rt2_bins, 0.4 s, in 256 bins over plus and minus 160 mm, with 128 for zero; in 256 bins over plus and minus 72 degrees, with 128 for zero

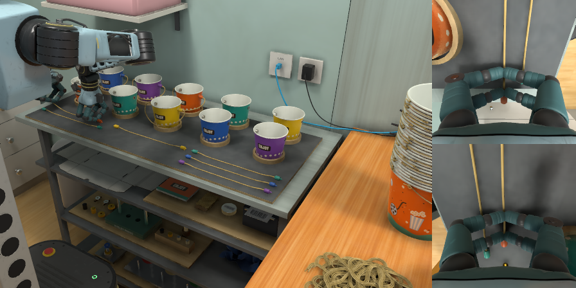R 389 50 8, 0 9 -100, 100 0 0, 0, tips 19 -4 110, 19 7 111, -19 7 110, -19 -6 110. L 389 262 28, 0 -9 -100, -100 0 0, 0, tips 19 4 110, 19 -7 111, -19 -7 110, -19 7 110. Base. Camera -575 -1047 707, 75 44 -50, 51 -86 1

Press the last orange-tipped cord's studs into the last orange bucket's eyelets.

0 128 128 127 128 128 128 251 128 119 130 128 137 131 128 135 131 128 121 131 128 128 128 128 128 128 255 128 128 128 128 128 128 128 128 128 128 128 128 128 128 128
